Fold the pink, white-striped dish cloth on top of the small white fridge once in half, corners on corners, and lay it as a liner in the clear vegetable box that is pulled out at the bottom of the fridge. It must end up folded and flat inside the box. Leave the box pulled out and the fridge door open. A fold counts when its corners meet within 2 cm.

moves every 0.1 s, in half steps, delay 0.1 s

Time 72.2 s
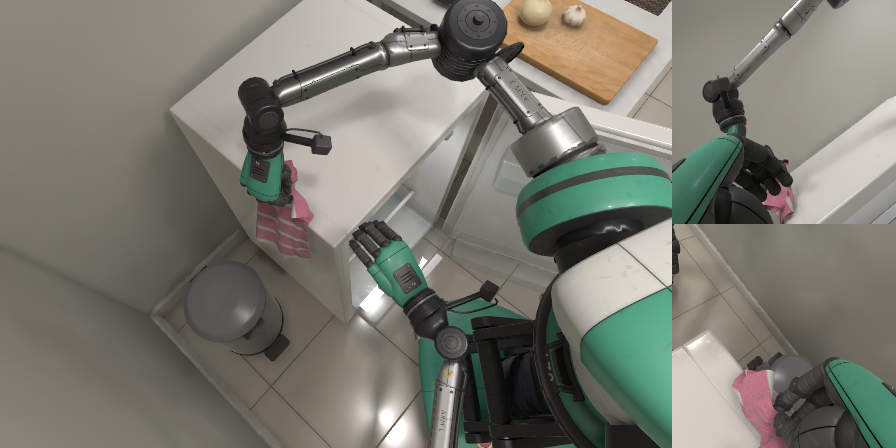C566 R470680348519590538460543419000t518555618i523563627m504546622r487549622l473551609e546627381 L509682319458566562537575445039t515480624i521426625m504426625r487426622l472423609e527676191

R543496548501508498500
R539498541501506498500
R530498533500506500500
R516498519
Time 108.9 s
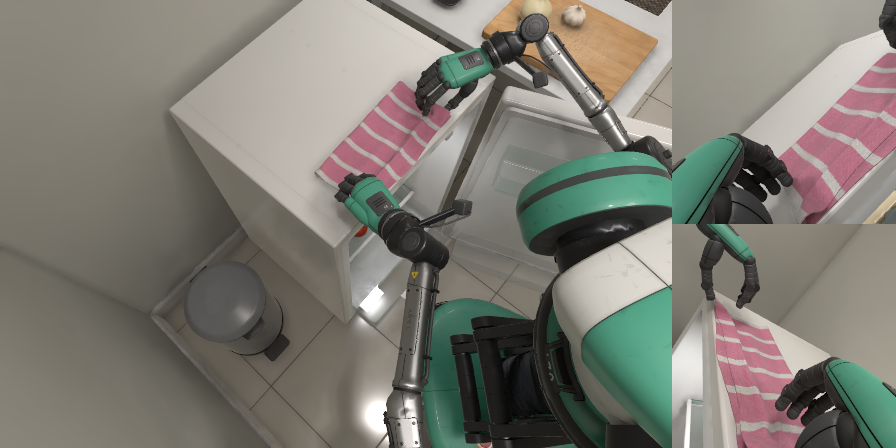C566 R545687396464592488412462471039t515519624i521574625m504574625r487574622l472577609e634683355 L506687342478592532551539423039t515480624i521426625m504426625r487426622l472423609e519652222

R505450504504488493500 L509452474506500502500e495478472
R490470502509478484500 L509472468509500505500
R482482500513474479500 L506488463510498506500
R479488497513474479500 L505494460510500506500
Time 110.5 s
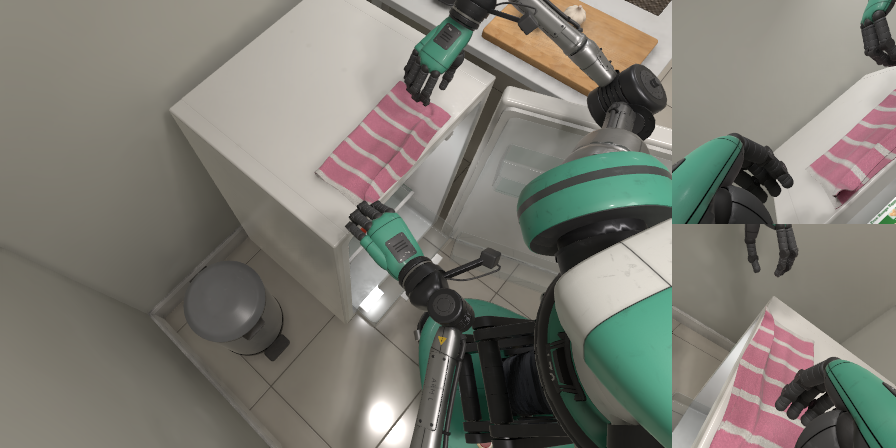C566 R539674395497600498426497433039t515519624i521574625m504574625r487574622l472577609e622663380 L509677325468581548545558433033t515478624i521429625m504429625r487429622l472427609e519658201

R422502446509492492500 L507520516516506509500t500499500i500504500m500504500r500504500l500504500
R416502444509492492500 L507522519516506509500t500500501r500504500
R416504441509492492500e427478533 L509522521516506509500t499504501i500498500m501500500r500502500
R419506441509492492500e423478529 L509522521516506509500t501483495i500508497m500504498
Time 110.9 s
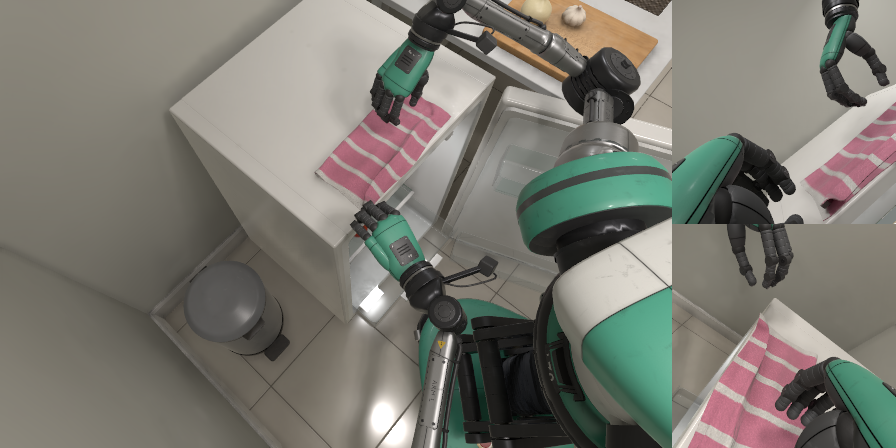C566 R523675384505600505430507429039t515519624i521574625m504574625r487574622l472577609e610659387 L510681329464573559538569438021t515471624i521435625m504434625r488434622l472432609e522668201

R423508445509492492500 L506520521516504511500t500500501i500501500m500502500
R431512449509492492500 L502520520516504511500t501495499i500502500m500502500
R440514454509494492500 L497518521516506509500t502486495i499508498m500505499
R451520458 L492514522t499505501i500498501m500500501
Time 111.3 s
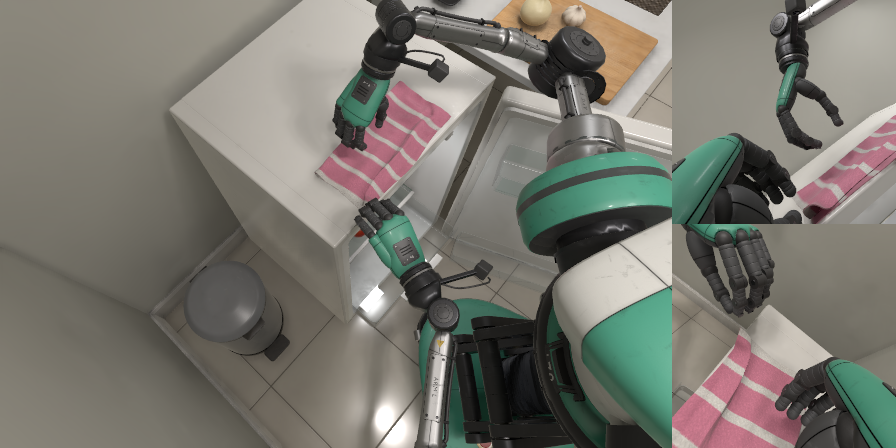C566 R507677373511599513436517425039t515519624i521574625m504574625r487574622l472577609e593652393 L511685334462562568530578446014t516466623i521438624m504436625r488435622l472432609e528680203

R463524463 L486510522
R474528469 L480506523m500497501
R480530475 L478506523t500505501e497496521
R486530483 L479504521e496494520
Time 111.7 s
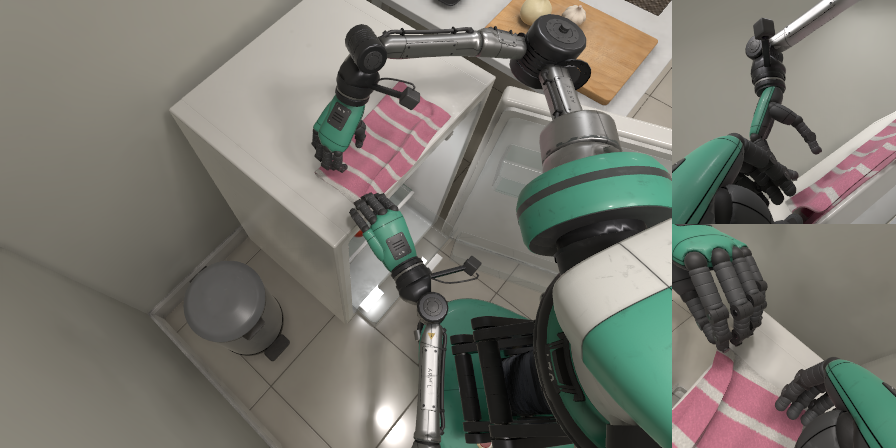C566 R498682364513598515437520425039t515519624i521574625m504574625r487574622l472577609e584648394 L508688339462559571528581448018t515469624i521436625m504436626r488435622l472432609e530684207

R491530489 L483502517e498498517
R497524495 L491502511e501502511
R500516497 L497506503e502504504
R501510498 L500506500e503504500
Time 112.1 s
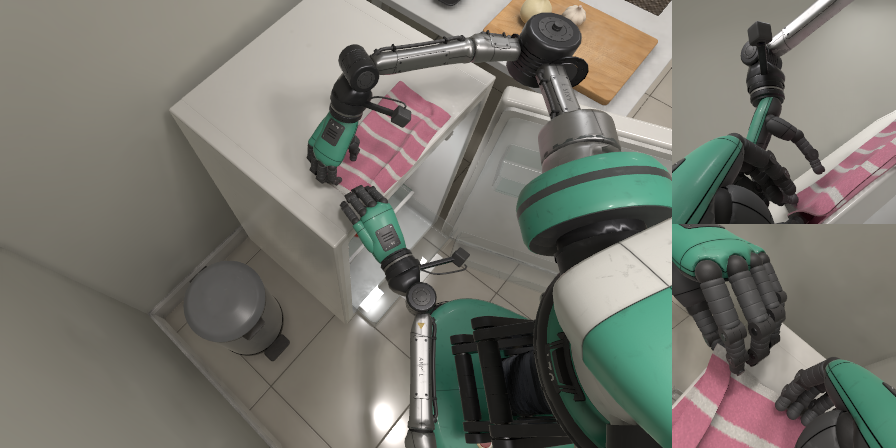C566 R496689362513598515437520425039t515519624i521574625m504574625r487574622l472577609e583647394 L505689343462559571528581449019t515470624i521436625m504436625r488435622l472432609e530683211

R502508501 L501506498e503504500
R502504501500498500500 L500504500t500502501e503502500
Lt500503501e502502501
hold
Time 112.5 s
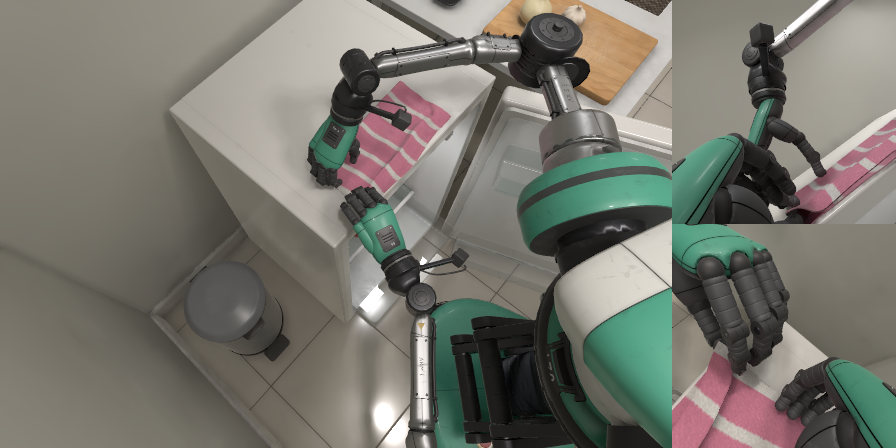C566 R496690361512598515437520425039t515519624i521573625m504573625r487574622l472577609e583647394 L505690343462559571528581449017t515468624i521436625m504436625r488435622l472432609e530684211

Lt500505501
Ri500501500
Rm500501500 Lt499506501
R499504502 L500504500t499507501
R496504505
R493504508m499501500 Lt499508501
R489504509
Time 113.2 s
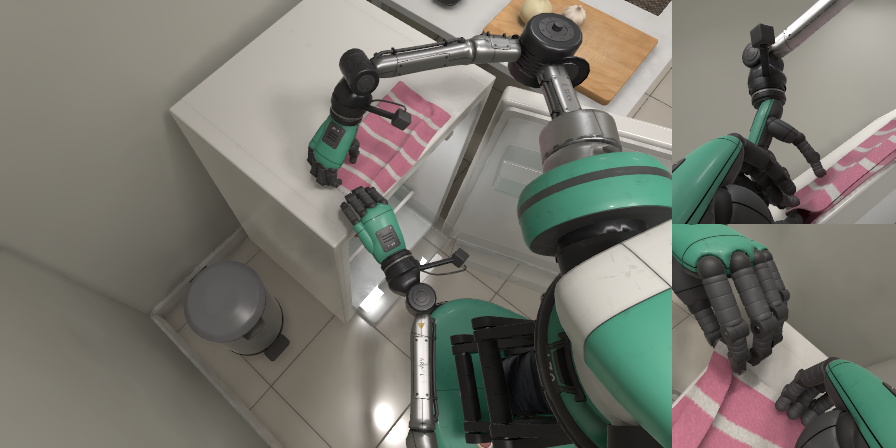C566 R495690362512598515438519424039t515519624i521573625m504574625r487574622l472577609e583647394 L505690343462558572528581449017t515468624i521436625m504436625r488435622l472432609e530684211

R488504511i500502501 Lt500509502
R488504511 Lt500510502
R488504511 L500504500500500500500
R488504511m500501501 Lt500511502
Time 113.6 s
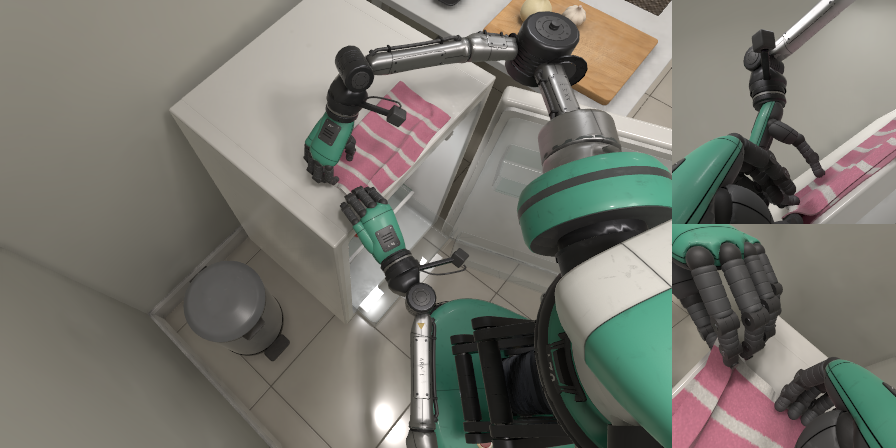C566 R493690363512598515438519424039t515519624i521573625m503574625r487574622l472577609e581646394 L505690343462558572528581449017t515468624i521436625m504436625r488435622l472432609e530684211

R491504511i500503501
Ri500504501m501500501 Lt500511502
Lt500512502
Ri499504500
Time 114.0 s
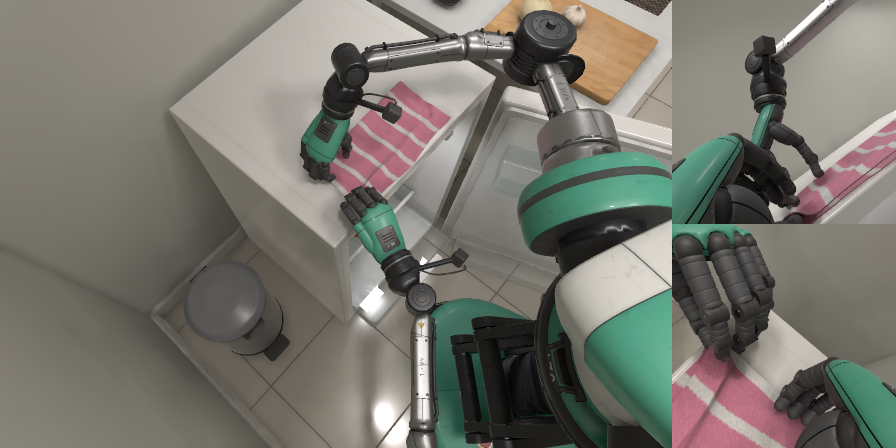C566 R492690365512598515438519424039t515519624i522573626m504574626r487574622l472577609e580646394 L505689343461558572528581449018t515469624i521436625m504436625r488435622l472432609e530684211

hold
Rm500501500 Lt500512502
Lt500513502
L500504500
Rm499500500 L501498498
L509496489t500513501
L518498476
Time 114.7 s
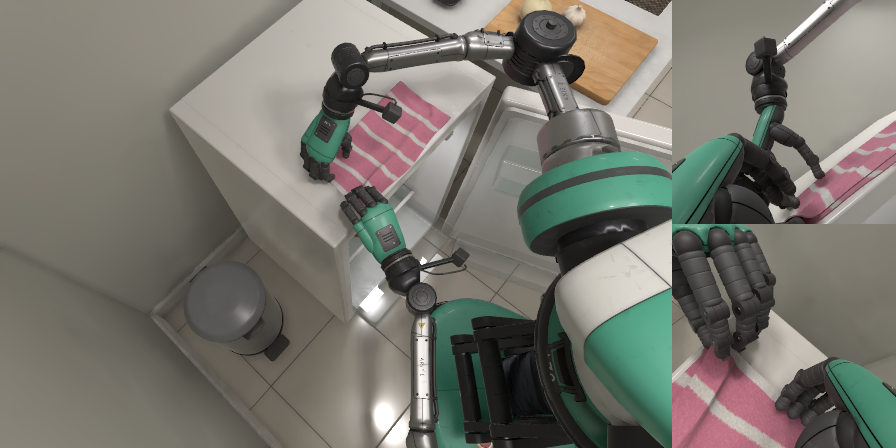C566 R492690365512598515438519424039t515519624i521574625m504574625r487574622l472577609e580646394 L505689342461558572528581449021t515472625i521436625m504436625r488435622l472432609e530684211

L523494467
R499504502m500501500 L521482466t500502500
L516478475t500492499e490484475
Lt500490499e492486488
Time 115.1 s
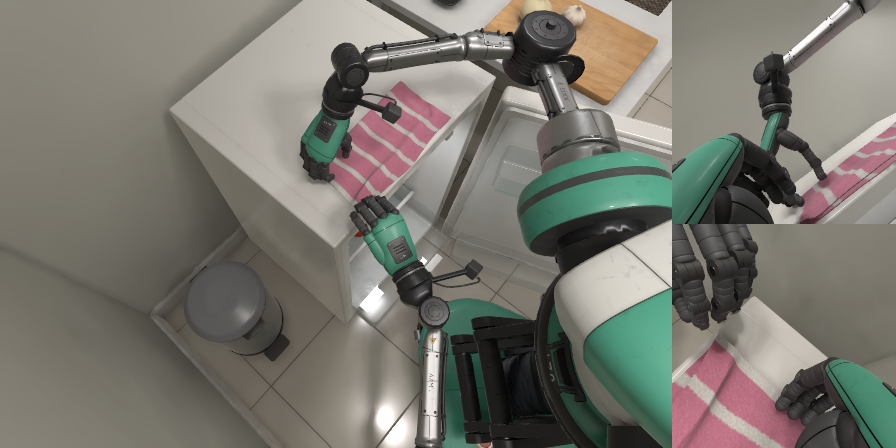C566 R492690365512598515438519424039t515519624i521574625m504574625r487574622l472577609e580646394 L510686336461558572528581449029t515480625i521436625m504436625r488435622l472432609e530684204

hold
Ri500504501
Rm501500500 L500500500t500498500
R499498502
R500490503
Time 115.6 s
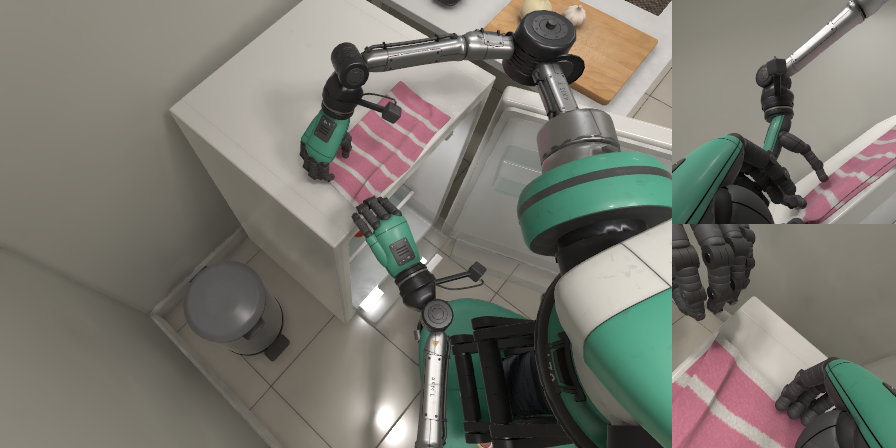C566 R492690365512598515438519424040t515519624i521574626m504574625r487574622l472577609e580646394 L510685335462558572528581449020t515471624i521436625m504436625r488435622l472432609e529682203

R498478509
R492468519i500499500
R490472518i500497499m499500500
R495486509i500497499
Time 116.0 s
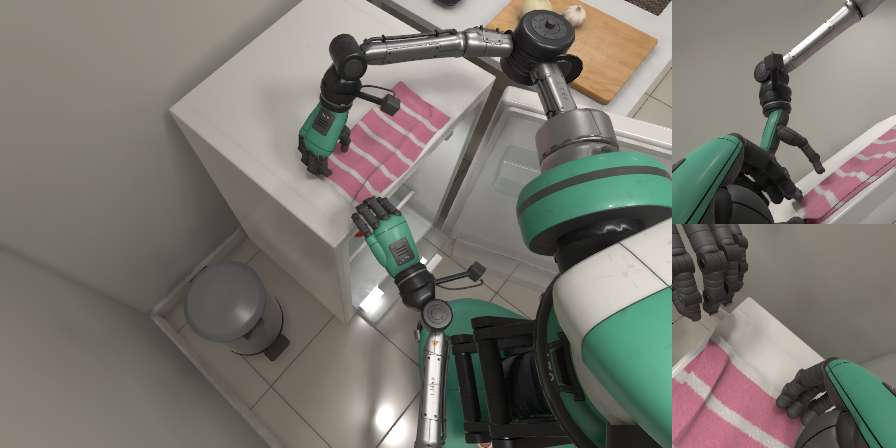C566 R491686367513598515438520424041t515519624i521577626m505574625r487574622l472577609e579645394 L510685335462558572528581449020t515471625i521436625m504436625r488435622l472432609e529682203

hold
hold
hold
R496506505493502508500 L493490489498494499500
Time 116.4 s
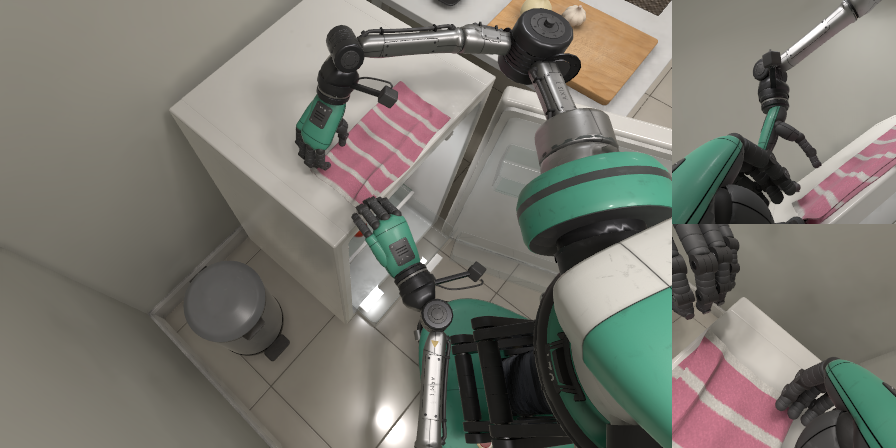C566 R490684368513598515438520424040t515519624i521574625m504574625r487574622l472577609e578645394 L510685335462558572528581449020t515471625i521436625m504436625r488435622l472432609e529682203

R494512510484504515500 L484478479496488499500
R494516513479504519500 L477472475496486499500
R494518513480502517500 L470472474497486497500
R495520509488502511500 L456474475495484496500
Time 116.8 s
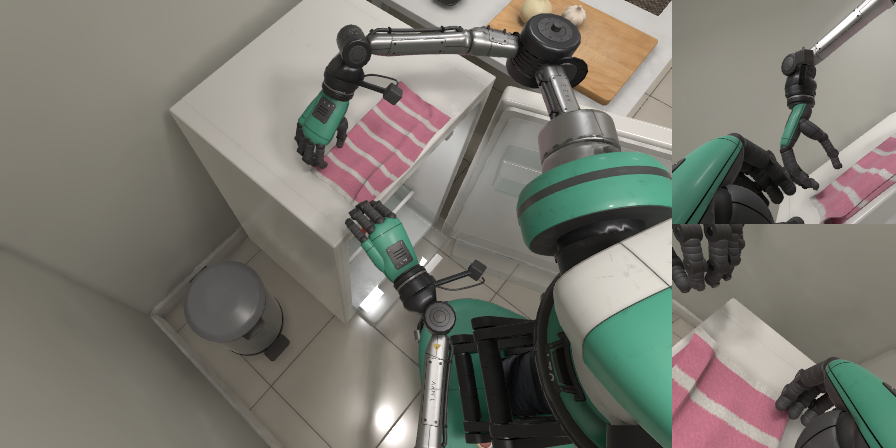C566 R488687370502600503435504424040t515519624i521574625m504574625r487574622l472577609e582647394 L506681330456560567533580449020t515471625i521436625m504436625r488435622l472432609e527679201

R497520503496500505500 L443476477494480495500e483466498
R500518500 L429476481492478493500e480460504
R501512498 L419478484491478492500e482462508
R503494500 L412480483491478492500e484466510
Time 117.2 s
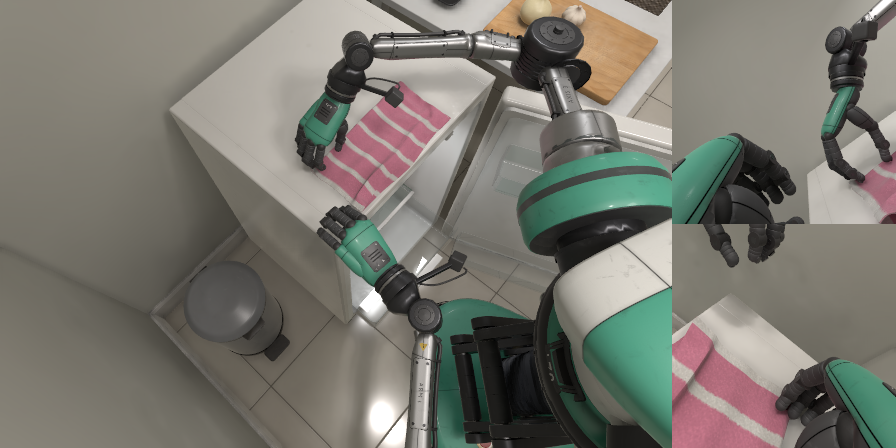C566 R488691370499600500435499424040t515519624i521574625m504574625r487574622l472577609e585649394 L492676325450566557544576451020t515471625i521436625m504436625r488435622l472432609e524672200

R507478501 L411482481491478495500e487468510
R529474506 L410488479494484498500e490474502
R555478513498498499500 L410492476500492500500e494480495
R581488519 L406496472500494500500e495484490
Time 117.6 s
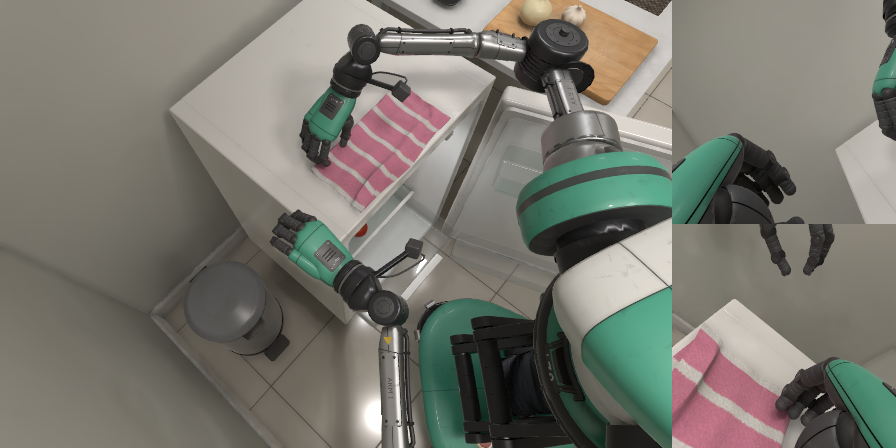C566 R492687371499600500435499424040t515519624i521574625m504574625r487574622l472577609e587650393 L472673321446570547553571454020t515471625i521436625m504436625r488435622l472432609e521665202

R594494522500496500500 L403496469500494500500e495484496
R588502523 L403498469500494500500e496484502
R572508517 L403500469502494501500e496486507
R548514509498498499500 L407502473502494501500e495488512
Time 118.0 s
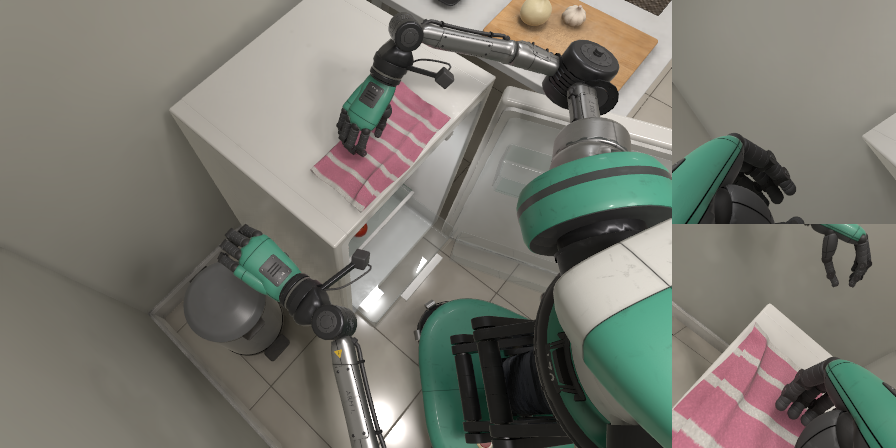C566 R510687376498600500436499423040t515519624i521574625m504574625r487574622l472577609e603659390 L451673314444570545555571456020t515471625i521436625m504436625r488435622l472432609e520661201

R527520505 L414504474500494500500e496488517
R514522502 L424504477500494500500e496490520
R507520501 L440500481e497490519
R504512501 L469502490499498502500
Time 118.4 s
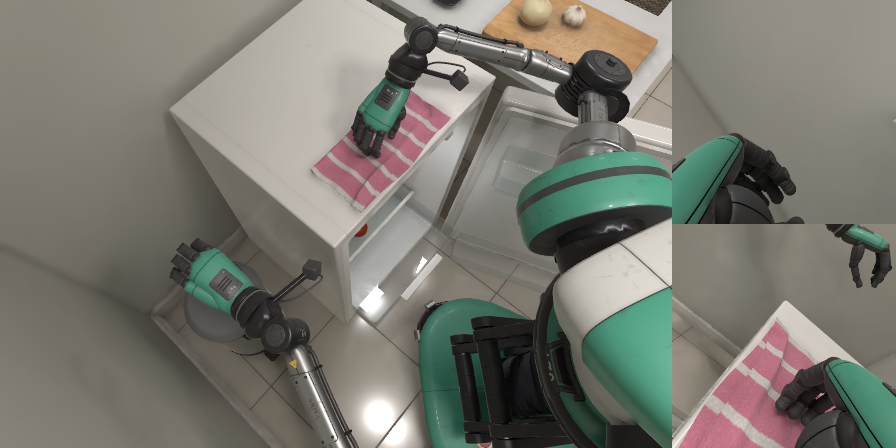C566 R516691377499600499437499423040t515519624i521574625m504574625r487574622l472577609e609662387 L433673309443570543557571459020t515471625i521436625m504436625r488435622l472432609e519658205

L490498497
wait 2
Rt501499500
hold
R499504504500504500500m501500500
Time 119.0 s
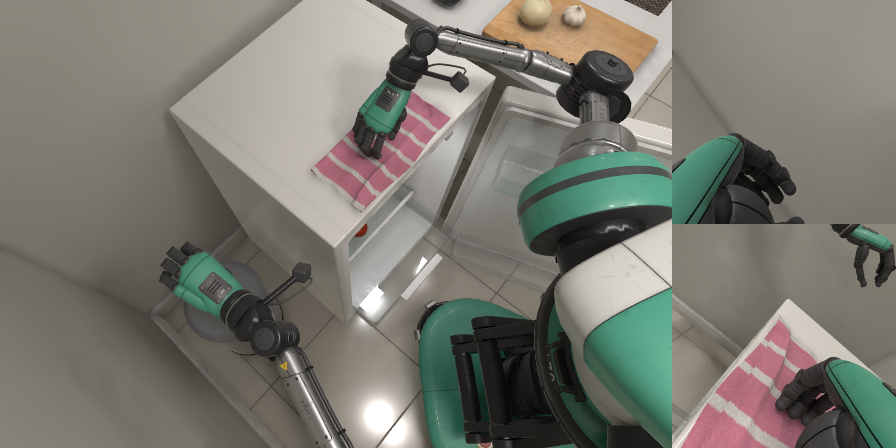C566 R516691377499600499437499423039t514520624i521574625m504574625r487574622l472577609e610662387 L431673308442570542556572459020t515471625i521436625m504436625r488435622l472432609e519658206

R495504509500514500500t502499501
R493504515500522500500
R492506519500526500500m500499500
R492506522500528500500t499498500
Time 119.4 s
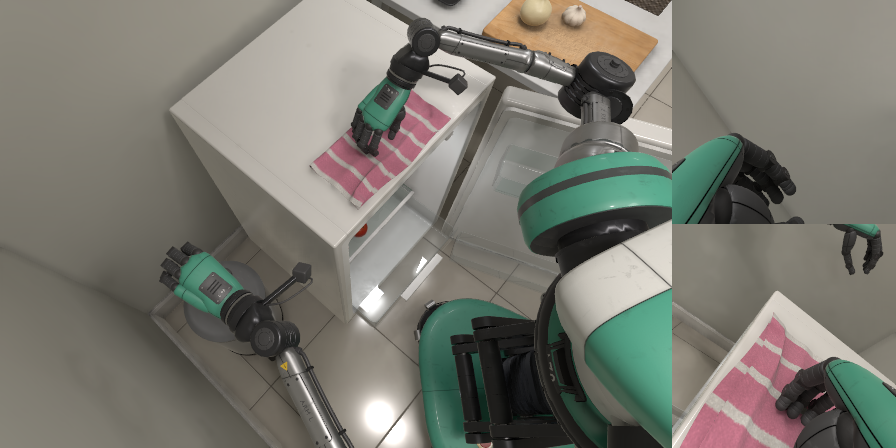C566 R515691379499600500428499430038t517521624i521574625m505574625r487574622l472577609e610662386 L431673307442570542556572459020t515471625i521436625m504436625r488435622l472432609e519658206

R493506523500530500500t498497500
R493506523499534502500
R496506520499536502500t497497500m499501500
R497506519500536500500t497497500
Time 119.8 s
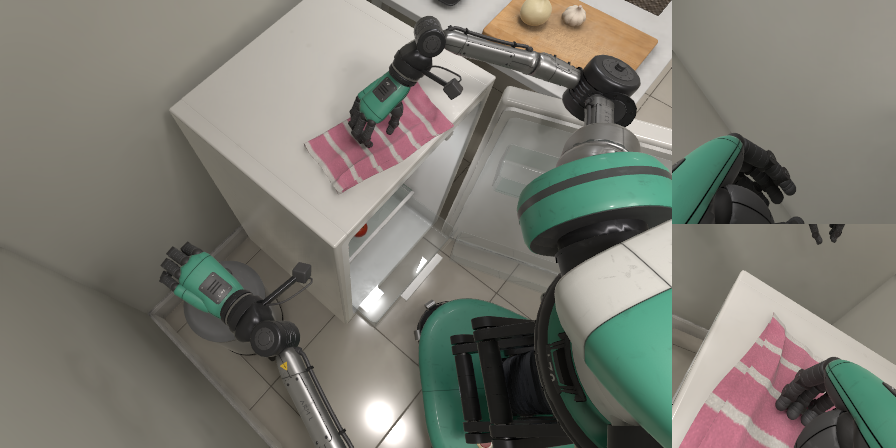C566 R514691384499600500414499449038t517521624i521574625m504573625r487574622l472577609e613663385 L431673307442570542556572459020t515471625i521436625m504436625r488435622l472432609e519658206

R498504517500536500500
R501504514500538500500t498497501e519522484
R502504513500538500500e513524485
R507504511500536500500
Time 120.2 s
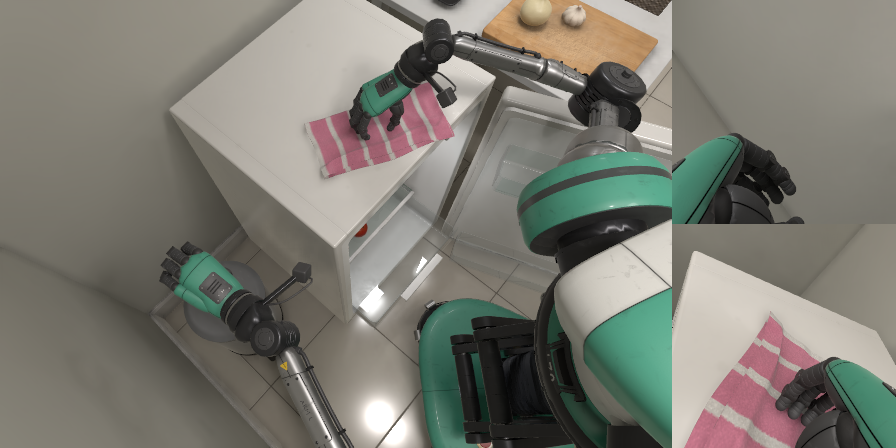C566 R513691387499600500403499474039t514520624i521574625m504574625r487574622l472577609e616665383 L431673308442570542556572459020t515471625i521436625m504436625r488435622l472432609e519658206

R509506508500534500500
R510504506499532502500
R510504503499530502500m501499500
R510506503500528500500t501497500
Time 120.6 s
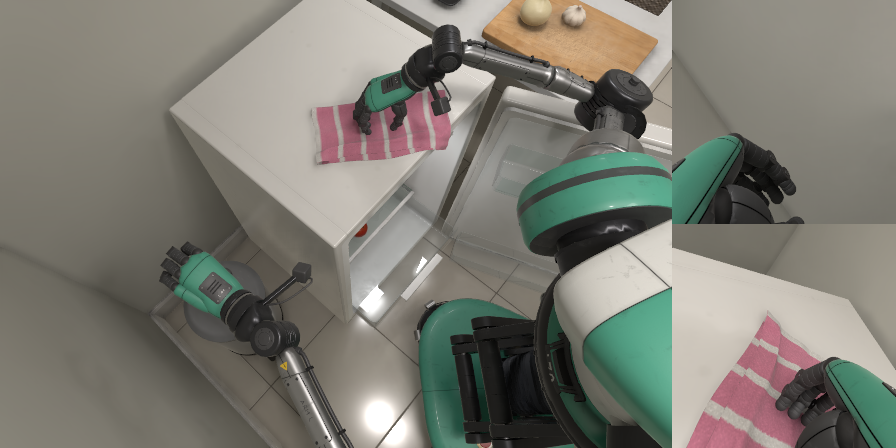C566 R515691388499600500400499498039t513520625i521574625m504574625r487574622l472577609e619667380 L431673308442570542556572459020t515471625i521436625m504436625r488435622l472432609e519658206

R510506501500524500500t502497500
R508504499500518500500
hold
Rt502497500m499500500
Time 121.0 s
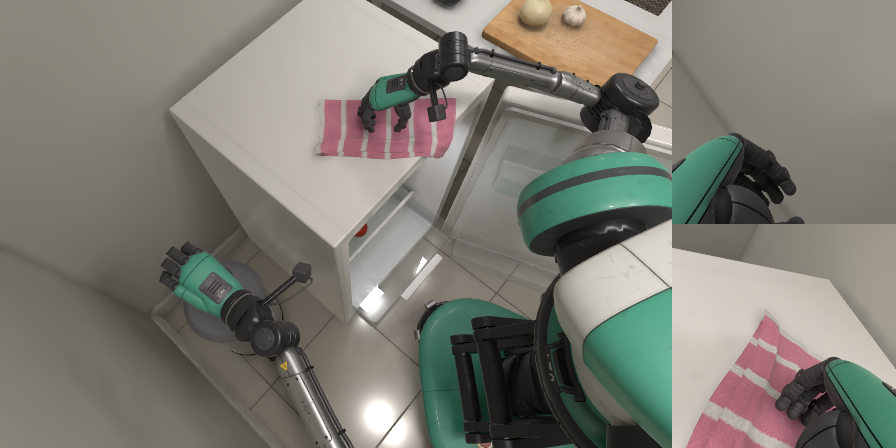C566 R517691388499600501401499514039t514519624i521574625m504574625r487574622l472577609e622667378 L431673308442570542556572459020t515471625i521436625m504436625r488435622l472432609e519658206

Rt502497500
hold
Rt502498501
Rt501501500i500499500r500497500l500497500
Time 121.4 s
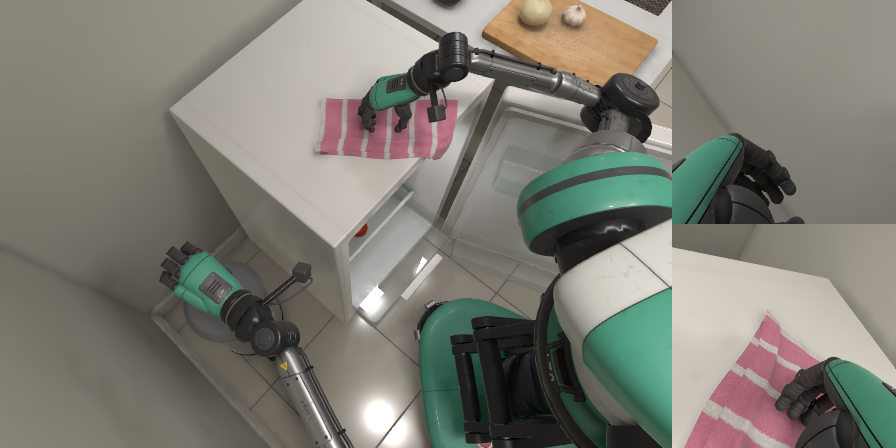C566 R517692388499600501401499514040t514519624i521574625m504573625r487574622l472577609e622667378 L431673308442570542556572459020t515471625i521436625m504436625r488435622l472432609e519658206

R500504500500502500500t501507500i500497500m500498500r500495500l500494500
R500504500500506500500t501512498i500494499m500497499r500495500
R501504498500512500500t501510498l500496500
R501504498499514502500t501505499i500497500m500498500r500497500l500497500
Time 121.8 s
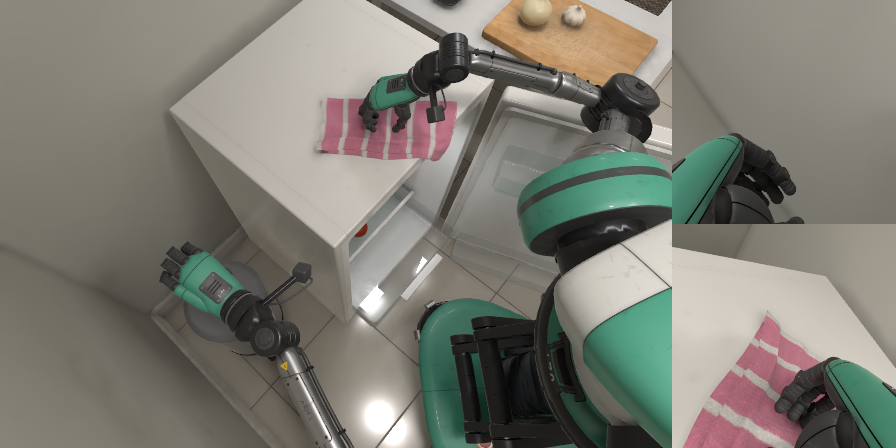C566 R517692388499600501401499517029t515526623i521570625m504571624r487569622l472571609e622667378 L431673308442570542556572459020t515471625i521436625m504436625r488435622l472432609e519658206

R500500500499514502500t500499501r500497500l500497500
R500482500t500497501
R504462498i500501500
R522458495502496510500t500494501i500505501m500504501r500504500l500504501
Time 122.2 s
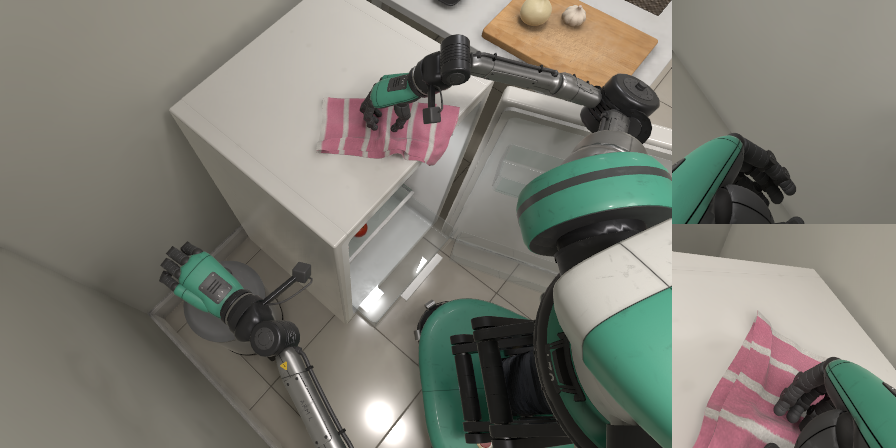C566 R517689388499600500403499524027t515527623i521568625m504570625r487566622l472568609e622668378 L431673308442570542556571459020t515471625i521436625m504436625r488435622l472432609e519658206

R545466491505492522500t500486501i500513501m500511501r500513501l500511501e554530443
R566474488503488527500t500482500i500517500m500516500r500516501l499519500
R580478487503488527500t500485500m500513500r500514500l501515499
R585486486503488527500t500492500r500510499
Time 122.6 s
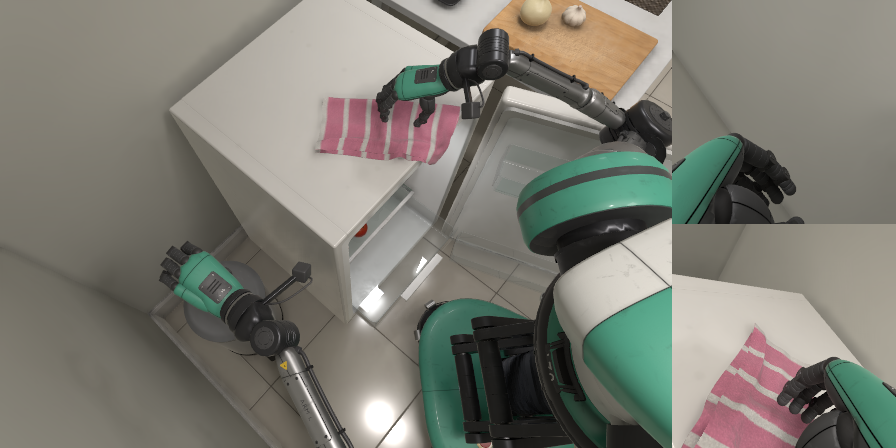C566 R527682386483599503403483518057t515511624i521583626m504583625r487580623l471584611e631673368 L431673308442570542556572459020t515471625i521436625m504436625r488435622l472432609e519658206

R591492486503488527500i500502500r500506499l501503499
R591498489503488527500i500501500l500502499
R590502490503488527500
R589510495501488530500e466568386
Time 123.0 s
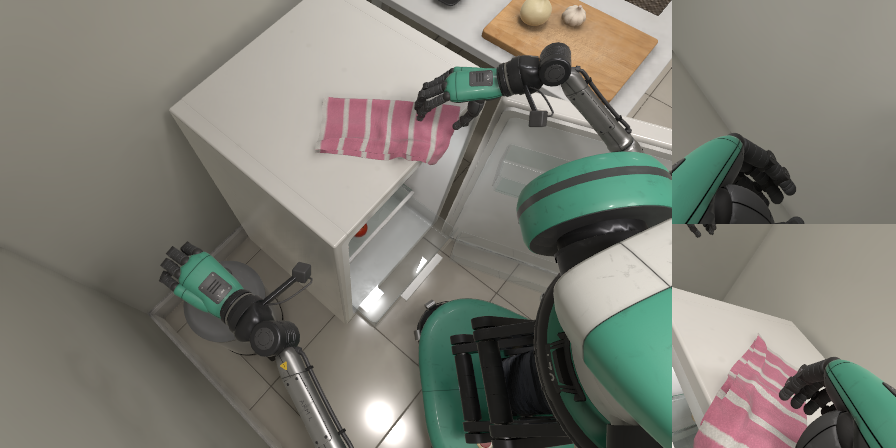C566 R546681384463593504407463508066t515506624i521587625m504587626r487588622l473589609e641685339 L431673308442570542556572459020t515471625i521436625m504436625r488435622l472432609e519658206

R589520497501490533500e427586404
R582528499500490534500e414578429
R571528500500490531500e422556459
R541518501500492518500e455530485
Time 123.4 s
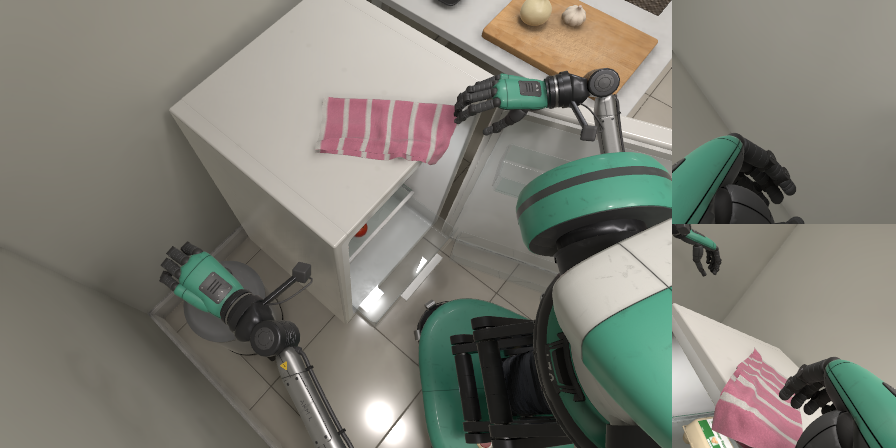C566 R563684383441581502419441501066t515506624i521587625m504587626r487588622l473589609e628701317 L431673308442570542556571459020t515471625i521436625m504436625r488435622l472432609e519658206

R514508502
hold
R500500500
R497502500t500503500i500497500m500497500r500497500l500495500
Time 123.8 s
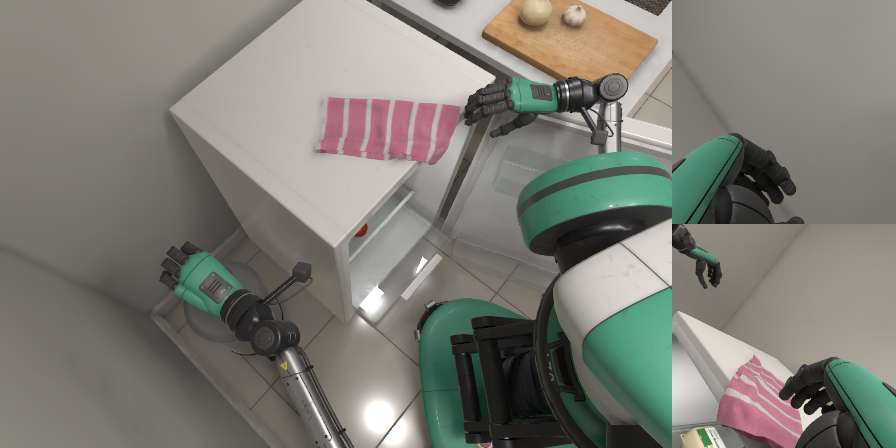C566 R567686383437578500422437499066t515506624i521587625m504587626r487588622l473589609e623705315 L431673308442570542556572459020t515471625i521436625m504436625r488435622l472432609e519658206

R485514511500498500500t500505500i500495500m500495500r500495500l500493500e478514513
R472526521500496500500t500505500i500495500m500495500r500495500l500494500e457526526
R464532524500496500500t500505500i500495500m500495500r500495500l500497500e448528530
R459530523500496500500t500504500i500495500m500495500r500496500e447526525
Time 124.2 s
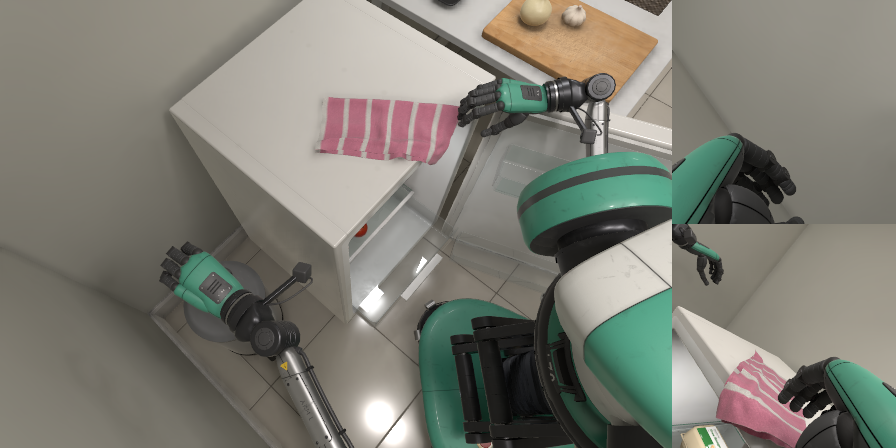C566 R563690386437578499422437498056t515511624i521582625m504583626r487583622l473582609e618707318 L431673308442570542556572459020t515471625i521436625m504436625r488435622l472432609e519658206

R460524516t500501500i500499500m500499500r500497500e446522520
R464518508t500510499i500495500m500497499e446520511
R465508504t500501500i500499500m500499500e445518508
R469500500t500507500i500496500m500497500e447514507
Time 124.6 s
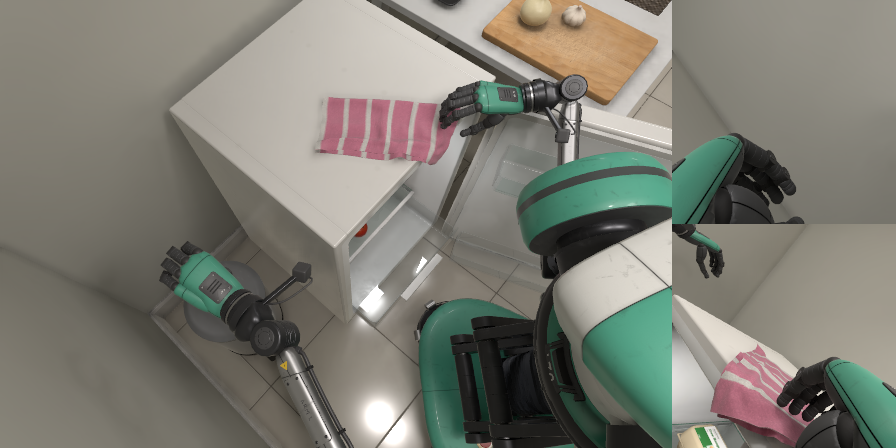C566 R554695389437578498422437497045t515518624i521577625m504579625r487579622l473582609e606712322 L431673308442570542556572459020t515471625i521436625m504436625r488435622l472432609e519658206

R478486495t500497500i500501500m501500500e451510508
R487476491m500501500e456508512
R490474487m500501500e464504508
R490478484e472504502
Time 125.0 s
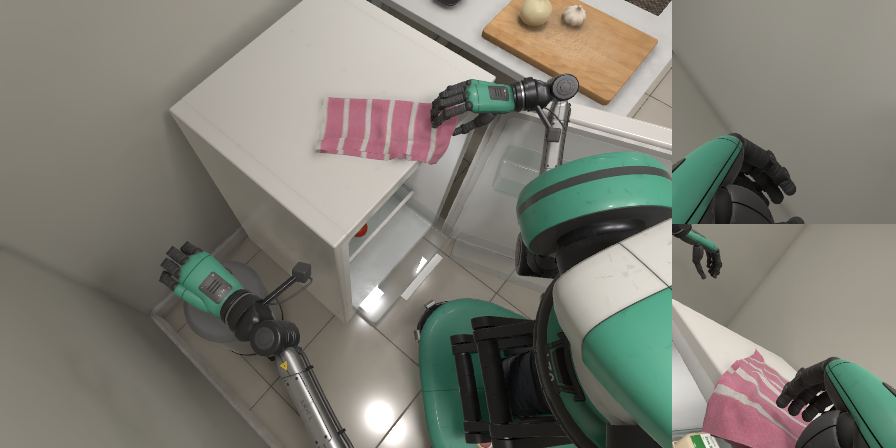C566 R550692388437578498422437497047t515516624i521578625m504578625r487579622l473582609e596715324 L431673308442570542556572459020t515471625i521436625m504436625r488435622l472432609e519658206

R489484485e476502500
R489488488e476502500
R491490489e475502502
R492492491e475502502
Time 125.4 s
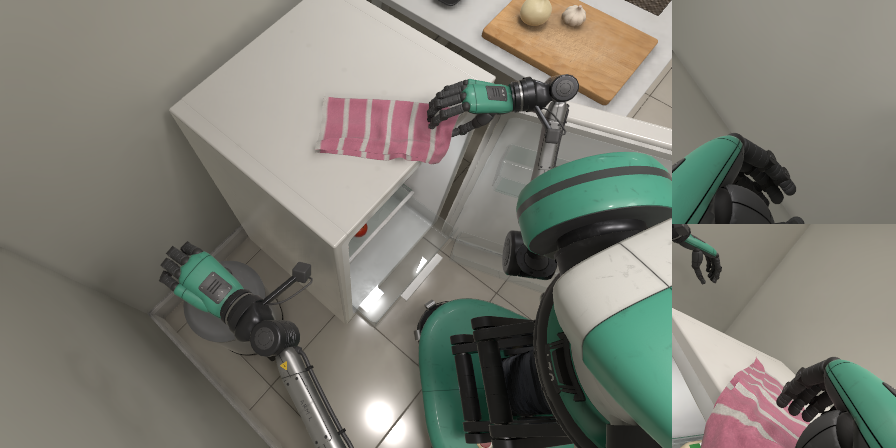C566 R548688385437578498422437497048t515515624i521578625m504578625r487579622l473582609e590716324 L431673308442570542556572459020t515471625i521436625m504436625r488435622l472432609e519658206

Re486500501
hold
R500500500
hold
hold
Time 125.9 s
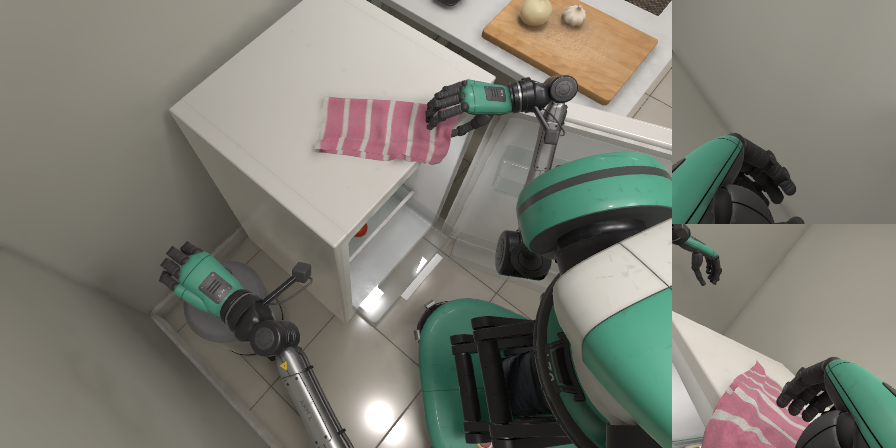C566 R547688384437578498422437498048t515515624i521578625m504578625r487579622l473582609e586716324 L431673308442570542556572459020t515471625i521436625m504436625r488435622l472432609e519658206

hold
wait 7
R504498501499504510500e469500490
R507496501499510523500e440500478
R507496501501514530500e425496470
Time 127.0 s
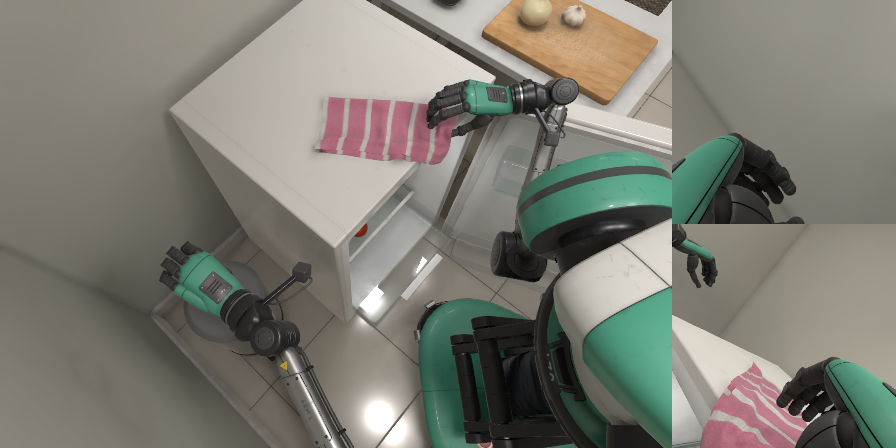C566 R547687384433574500426433499048t515515624i521578625m504578625r487579622l473582609e584716323 L431673308442570542556572459020t515471625i521436625m504436625r488435622l472432609e519658206

R507498501502516531500e421490472
R507498501502516531500e420484476
R508498499504516532500e423480482
R507498498504514532500e427478487
